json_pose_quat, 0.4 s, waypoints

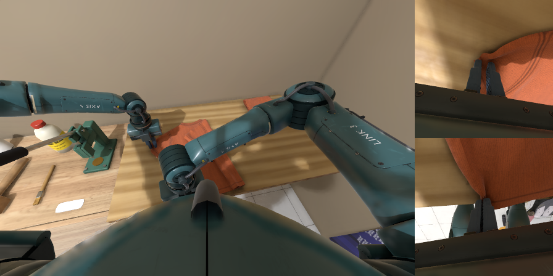R 251 63 820, 0 1 -100, 34 -94 -1, 2. L 477 234 804, 1 1 -100, 29 -96 -1, 10. Base. Head 0 49. Camera 107 0 1271, 66 0 -75, 0 -100 0
{"right": {"position": [0.251, 0.063, 0.820], "rotation": [0.005, -0.985, -0.174, 0.001], "gripper": 0.002}, "left": {"position": [0.477, 0.234, 0.804], "rotation": [0.004, -0.989, -0.148, -0.005], "gripper": 0.010}, "base": [0.000, 0.000, 0.000], "head": [-0.001, 0.850]}

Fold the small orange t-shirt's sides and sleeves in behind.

{"right": {"rotation": [0.005, -0.985, -0.174, 0.002], "gripper": 0.000}, "left": {"position": [0.477, 0.230, 0.800], "rotation": [0.004, -0.989, -0.148, -0.003], "gripper": 0.000}}
